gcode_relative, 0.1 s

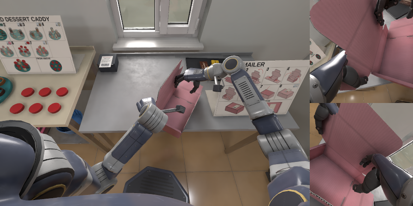R 553 -57 912, 4 21 -98, 19 96 21, 67, tips 15 6 124, 24 88 125, 6 87 126, -9 40 66, -21 39 60. L 390 84 890, 6 2 -100, -92 -40 -6, 37, tips 15 -21 124, 24 -76 126, 7 -70 125, -10 -40 66, -21 -39 60. Base. Head 10 57. Camera 102 12 1428, 54 10 -83, 18 -98 0

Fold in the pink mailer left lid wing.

T1 G91 G1 X-0.4 Y0.4 Z-0.5 A0.0 B0.0 C0.0 S67.2
T2 G91 G1 X0.0 Y0.0 Z0.0 A0.0 B0.0 C0.0 S15.5
T2 M100 (thumb) 1.0 -14.6 -3.8
T2 M100 (index) -1.0 7.7 0.0
T2 M100 (middle) -1.0 7.4 -2.1
T2 M100 (ring) 0.0 0.0 -3.1
T2 M100 (little) 0.0 0.0 -1.0
